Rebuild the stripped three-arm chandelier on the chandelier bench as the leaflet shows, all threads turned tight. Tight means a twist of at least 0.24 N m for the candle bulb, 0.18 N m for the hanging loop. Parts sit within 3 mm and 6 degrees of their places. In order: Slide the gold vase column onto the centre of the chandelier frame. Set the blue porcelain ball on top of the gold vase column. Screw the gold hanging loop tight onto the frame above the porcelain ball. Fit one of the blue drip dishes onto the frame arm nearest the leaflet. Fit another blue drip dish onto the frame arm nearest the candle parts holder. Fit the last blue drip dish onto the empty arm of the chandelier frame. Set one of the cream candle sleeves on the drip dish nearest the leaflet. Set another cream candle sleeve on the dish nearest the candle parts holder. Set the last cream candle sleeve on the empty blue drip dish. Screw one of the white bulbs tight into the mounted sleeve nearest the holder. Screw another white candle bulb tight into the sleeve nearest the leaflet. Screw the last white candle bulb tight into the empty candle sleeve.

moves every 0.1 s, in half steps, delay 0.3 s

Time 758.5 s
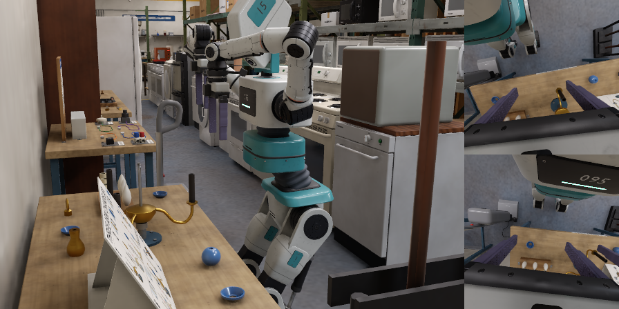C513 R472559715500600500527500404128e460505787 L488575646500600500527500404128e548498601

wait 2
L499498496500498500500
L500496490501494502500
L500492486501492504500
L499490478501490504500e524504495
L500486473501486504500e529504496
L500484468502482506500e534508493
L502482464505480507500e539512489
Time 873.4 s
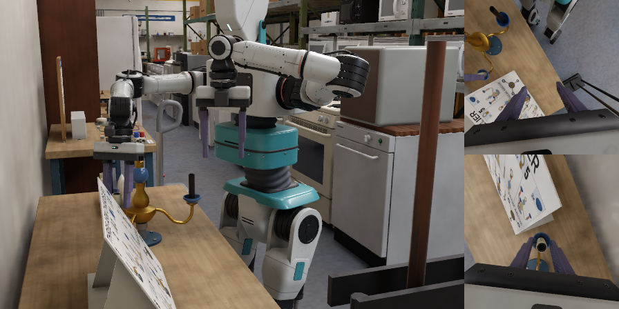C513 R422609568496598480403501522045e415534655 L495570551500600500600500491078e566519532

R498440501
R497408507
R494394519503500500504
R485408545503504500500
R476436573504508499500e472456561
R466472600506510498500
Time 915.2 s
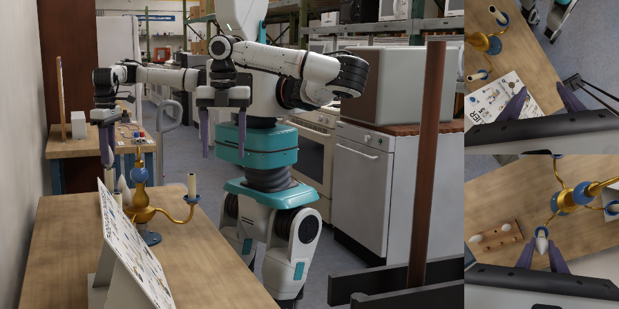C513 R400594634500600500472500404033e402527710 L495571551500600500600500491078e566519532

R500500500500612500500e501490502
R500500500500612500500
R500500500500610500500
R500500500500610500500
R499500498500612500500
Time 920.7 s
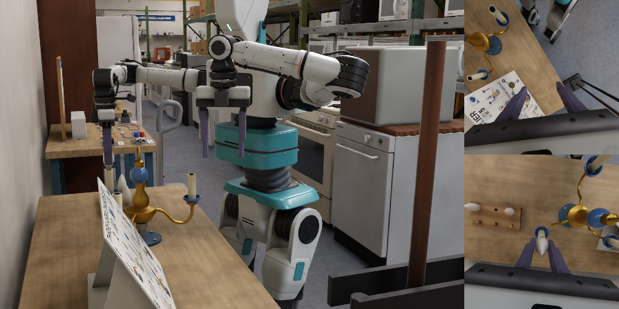C513 R400594634500600500528500404033e402527710 L495570551500600500600500491078e566519532

R500500500500610500500
R500500500500610500500e500492497
R500500500500612500500
R500500500500612500500
R500500500500612500500
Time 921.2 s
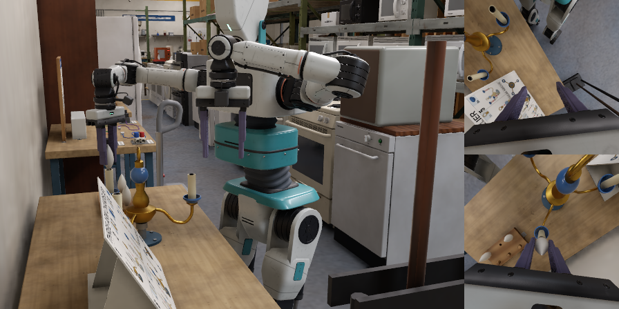C513 R400595634500600500443500418033e402527709 L495570551500600500600500491078e566519532

R500500500500612500500e501492502
R500500500500610500500
R499500498500610500500
R499500498500612500500
R499500498500612500500e501490502
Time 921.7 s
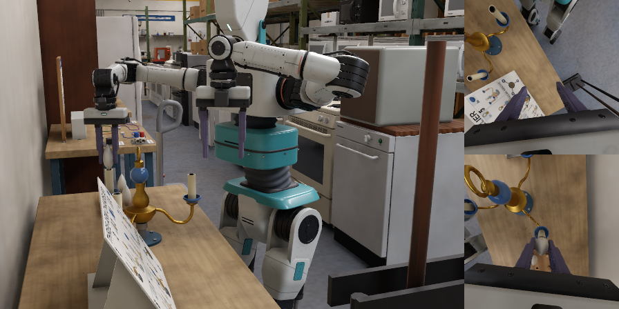C513 R400595634500600500401500510033e402526709 L495571551500600500600500491078e566519532

R497500500500612500500
R497500500500612500500
R497500500498612501500
R497500500498612501500
R497500500500610500500e501492502
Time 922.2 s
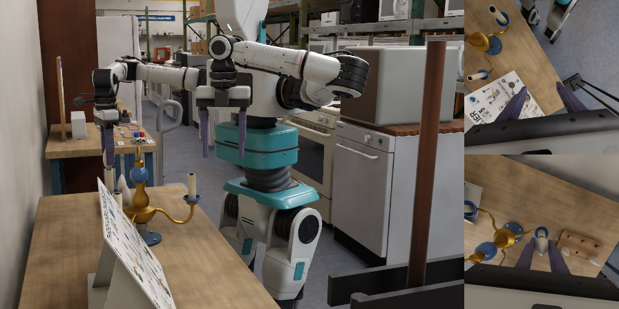C513 R400595634500600500461500592033e402524709 L495570551500600500600500491078e566519532

R498500501500610500500
R498500501500612500500
R498500501500614500490
R500500500500608500490e502490499
R500500500500570500490
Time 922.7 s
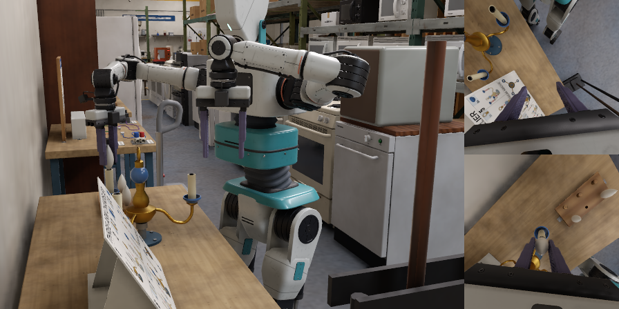C513 R400595634500600500561500579035e402523709 L495570551500600500600500491078e566519532

hold
hold
hold
hold
hold
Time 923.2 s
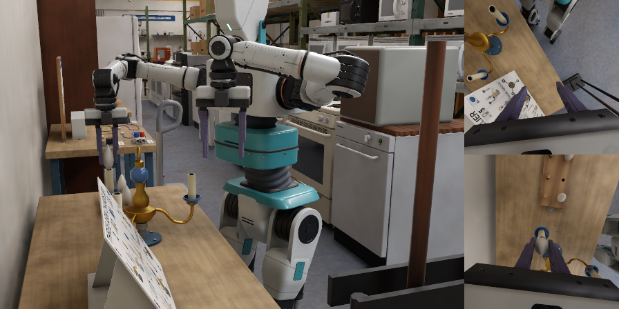C513 R400595634500600500595500530033e403522710 L495570551500600500600500491078e566519532

R500500500500504500513
hold
hold
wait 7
R500476500
R500446500
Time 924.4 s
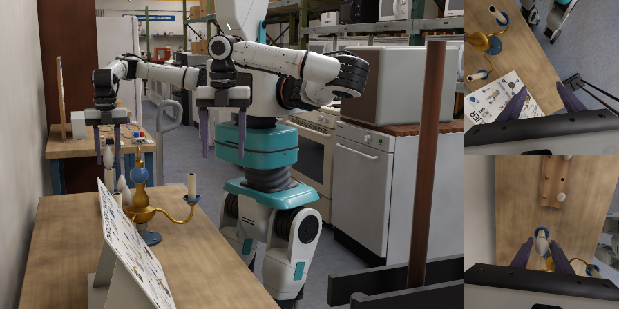C513 R400595634500600500596500529046e403522710 L495570551500600500600500491078e566519532

R499416498
R500396500
R501392504502496499500
R501402509502488499512
R502428516501476502500
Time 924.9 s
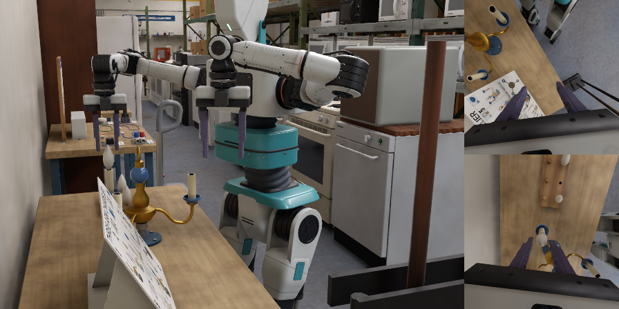C513 R400581634500600499596500528046e403518710 L495570551500600500600500491078e566519532

R501462526501460502500
R503508542502438499500e503510539
R503548557502420499500
R505572565500408500500
R504584568500400500500
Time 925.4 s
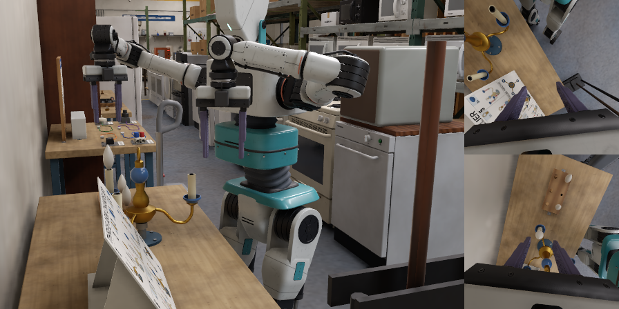C513 R401562639500600500586500552058e406511711 L495571551500600500600500491078e566519532

R504588568500398500500
R507588569500398500500
R507588569500398500500e529538568
R504588568500398500500
R505594563500408500500
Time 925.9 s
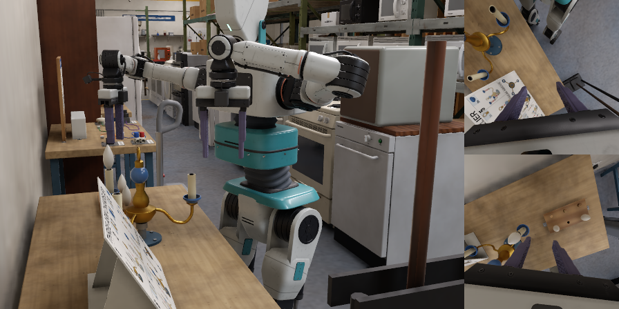C513 R402583657500600500511500599058e408523730 L495570551500600500600500491078e566519532

R505600553500422500500
R503594535500446500500
R501582519500472500500
R500560507500488500500
R501536502
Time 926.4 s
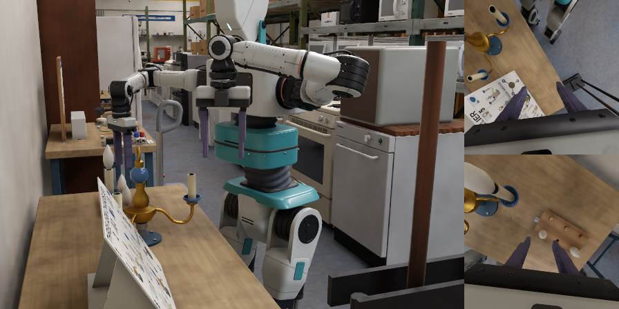C513 R404610674500600500433501574058e416533747 L495570551500600500600500491078e566519532

R500516500
hold
hold
hold
hold
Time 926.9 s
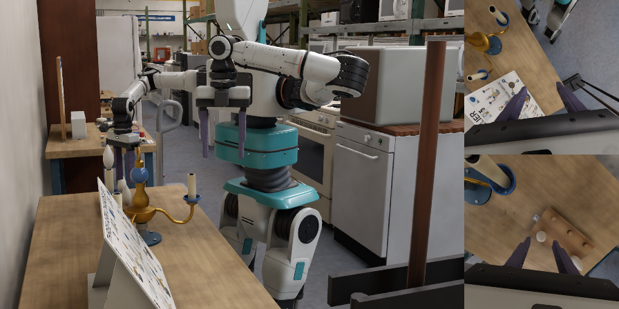C513 R404621676500600500427500568058e417536748 L495570551500600500600500491078e566519532

R502524499
R502550499
R502564499
R502566499e486508480
R500556500
R499538498
R503520500
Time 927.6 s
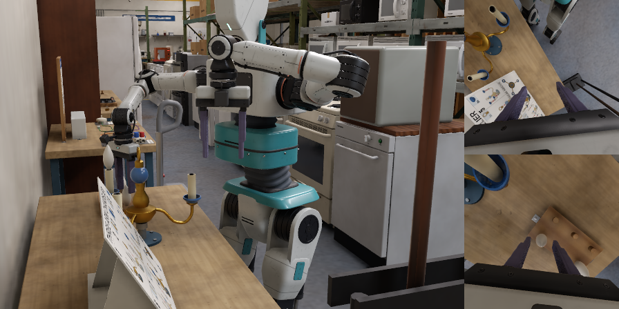C513 R404632675501600500427500568058e415538745 L495570551500600500600500491078e566519532

hold
hold
hold
R500498500501500502467
hold
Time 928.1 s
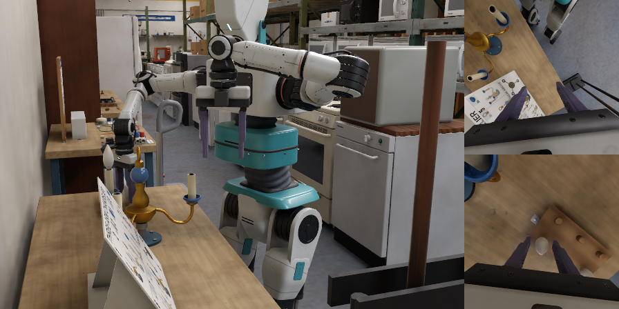C513 R404640675500600500427500568058e413539742 L495570551500600500600500491078e566519532

R499500498
hold
hold
hold
hold
hold
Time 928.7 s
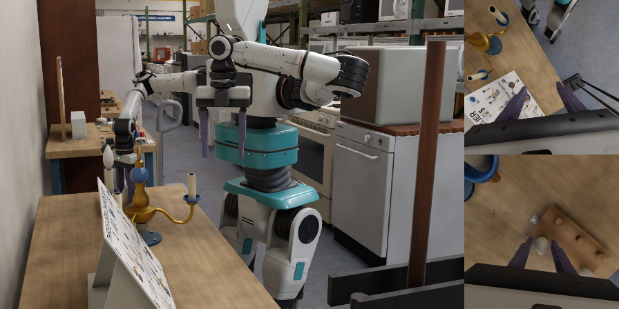C513 R404639675500600500427500568040e413539742 L495570551500600500600500491078e566519532

R500496500
R500474500
R500446500
R501412502
R501388502
R500378500
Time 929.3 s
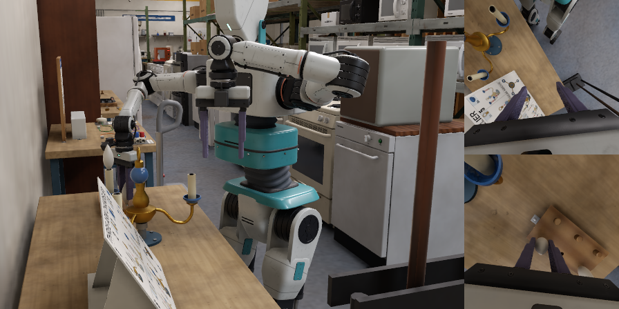C513 R404635675500600500427500568034e414539743 L495571551500600500600500491078e566519532

R500376500
R500376500
R500376500
R500374500e494472487
R500376497502496499500e488464479
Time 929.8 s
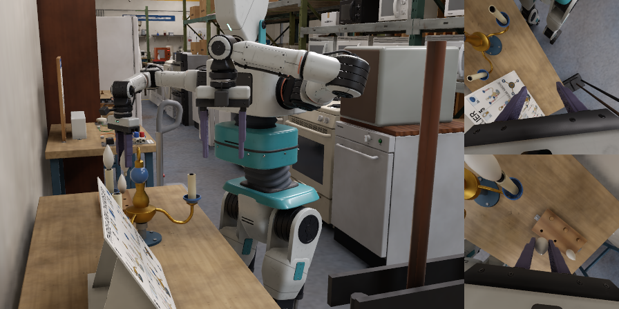C513 R404604675499600499427500568034e418534749 L495571551500600500600500491078e566519532

R503384483502484499500
R506398464502468499500
R510432439502446499500
R514468416502424499500
R517496400500408500500
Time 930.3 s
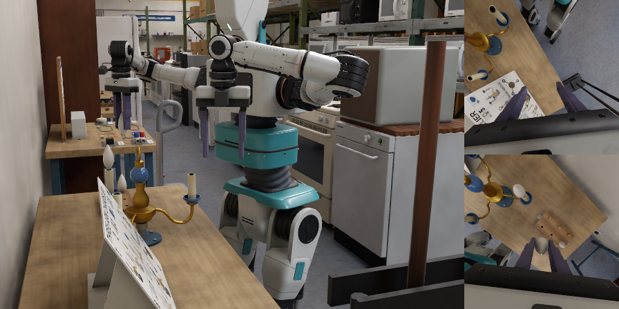C513 R405570673499600500421500561034e416526746 L495570551500600500600500491078e566519532

R518512387499398498500e468478400
R520520383497396500500e475484395
R520520383497394500500e481492393
R520518383497394500500
R519520381497394500500
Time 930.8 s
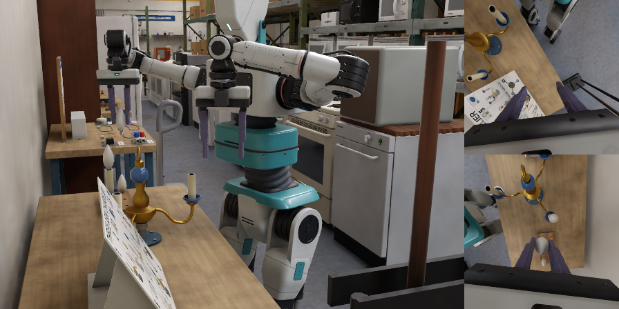C513 R409566647501600501401501484033e406518722 L495571551500600500600500491078e566519532

R519520381498394501500
R520518383497394502500
R520518383496394501500
R519520381497394500500
R517520382498394501500
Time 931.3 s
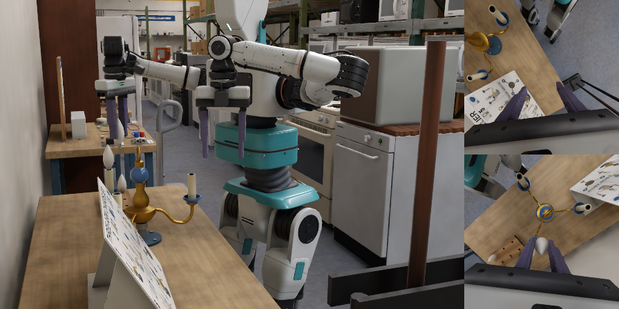C513 R414571615500600502462502407033e404518690 L495571551500600500600500491078e566519532

R518518384497396502500
R517518392497402502500
R515522404498412501500
R508538425498434501500
R504552450497456502500
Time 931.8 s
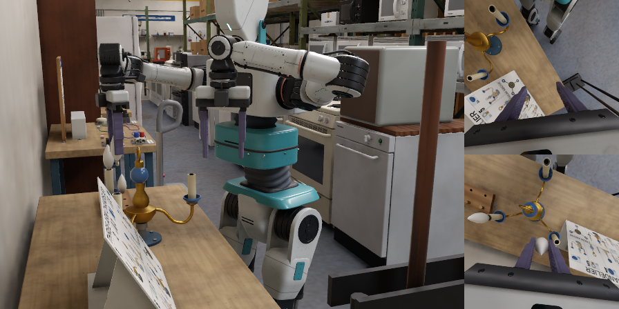C513 R420576583501600501558500419033e414521659 L495571551500600500600500491078e566519532

R500548476497478502500
R497536492
R498518497498498501500
R499506498
hold
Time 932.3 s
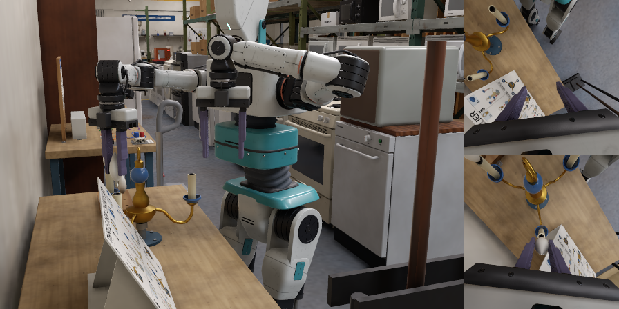C513 R422587569500600501588500453034e427526643 L495570551500600500600500491078e566519532

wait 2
R498502501
R500504503
R500508503
R498510501
R500510500
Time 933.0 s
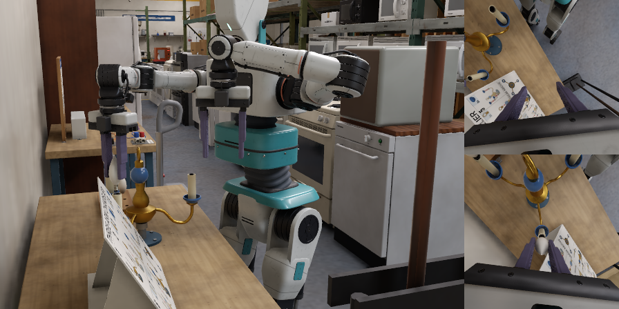C513 R422589568500600500589500454034e427528643 L495571551500600500600500491078e566519532

R500510500
R500510500
R500512500
R500510500
hold
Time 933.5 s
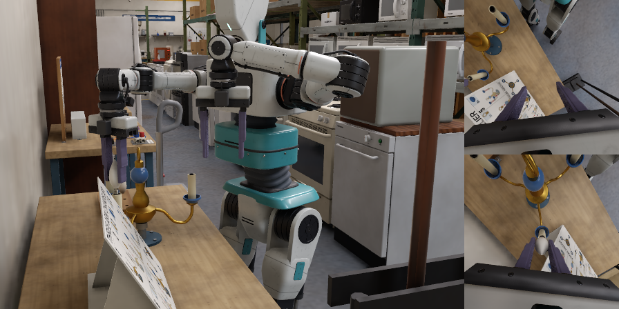C513 R422591569500600500589500454034e426529643 L495570551500600500600500491078e566519532

hold
R498504501500548500500
R498504501500596500500
R498504501500610500500
R498504501500612500500
R498504501500612500500
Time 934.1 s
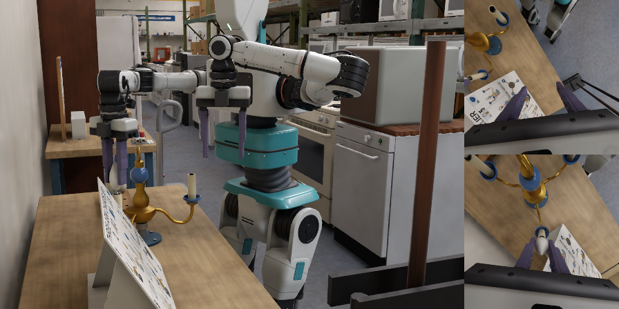C513 R422592569500600500581500441034e426530643 L495570551500600500600500491078e566519532

R498504501500612500500
R498504501500612500500
R498504501500612500500
R498504501500614500500
R498504501500614500500
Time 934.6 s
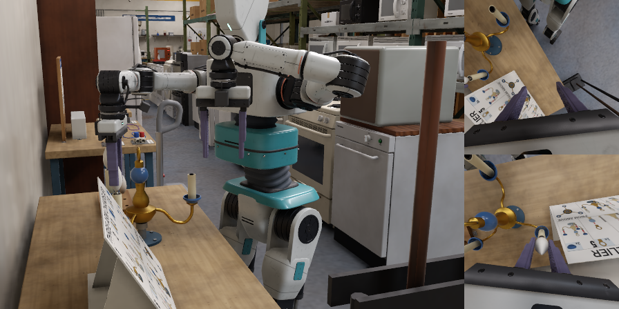C513 R422592569500600500489500401034e426529643 L495570551500600500600500491078e566519532

R498504501500612500500
R498504501500612500500
R498504501500612500500
R498504501500612500500
R498504501500612500500
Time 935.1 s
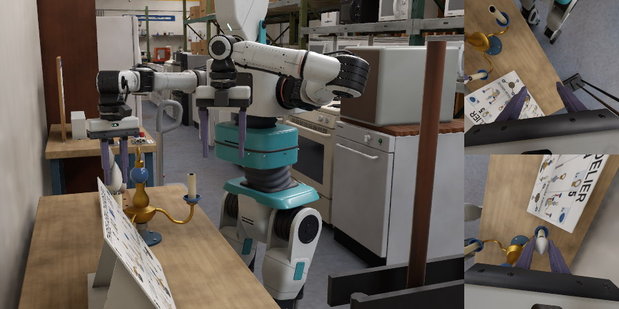C513 R422593568500600500407500462034e426529643 L495570551500600500600500491078e566519532

R498504501500612500500e498492501
R498504501500612500500
R498504501500612500500
R498504501500614500500
R498504501502614499500
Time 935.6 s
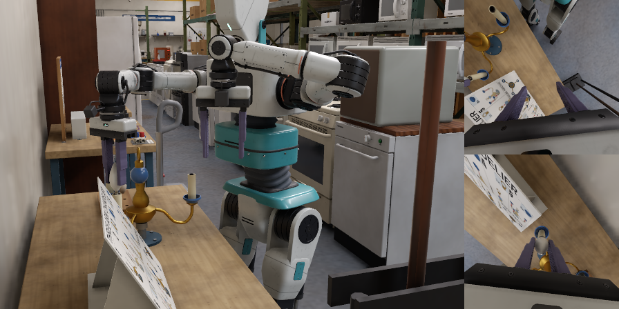C513 R422593568500600500422500562034e426528644 L495571551500600500600500491078e566519532

R498504501502612499500
R498504501500612500500
R498504501500612500500
R498504501502612499500
R498504501502612499500
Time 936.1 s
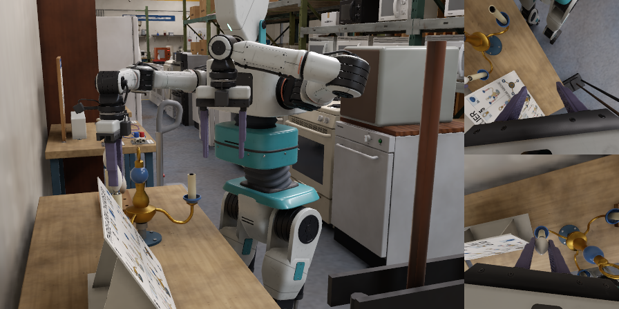C513 R422593568500600500517500599034e426528644 L495570551500600500600500491078e566519532

R498504501503604500500
R498504501503566500500
R498504501500524500500
hold
hold
